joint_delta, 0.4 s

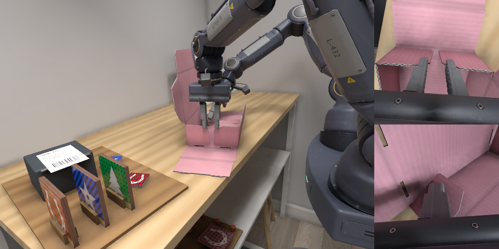R joints 27 35 33 102 5 34 -9, 515 -101 39, 23 65 -73, -11 76 64, 0. L joints -5 30 25 97 -32 68 -39, 445 91 79, 1 0 -100, 99 15 1, 25. Torso joints 435. Base. Camera 227 693 303, 42 -85 -33, -91 -42 -6

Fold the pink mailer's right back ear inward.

R603479522482517574419501 L503509496504496493500502 B500500500
